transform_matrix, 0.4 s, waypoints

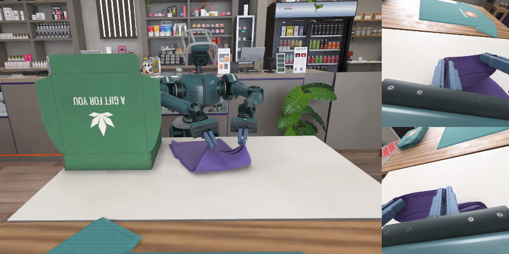R 762 -157 117, 90 8 -43, 2 -99 -15, 6. L 768 -39 120, 79 -47 -40, -51 -86 -1, 7. Base. Camera 1609 -460 472, -92 24 -30, 25 97 -2
right matrix: 0.441 0.022 0.897 0.762 -0.124 -0.989 0.085 -0.157 0.889 -0.149 -0.434 0.117; gripper: 0.006
left matrix: 0.337 -0.513 0.790 0.768 -0.213 -0.859 -0.466 -0.039 0.917 -0.011 -0.398 0.120; gripper: 0.007
base: 0.000 0.000 0.000

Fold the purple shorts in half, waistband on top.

right matrix: 0.442 0.022 0.897 0.713 -0.123 -0.989 0.085 -0.151 0.888 -0.148 -0.434 0.112; gripper: 0.007
left matrix: 0.342 -0.513 0.788 0.717 -0.211 -0.858 -0.467 -0.032 0.916 -0.006 -0.402 0.113
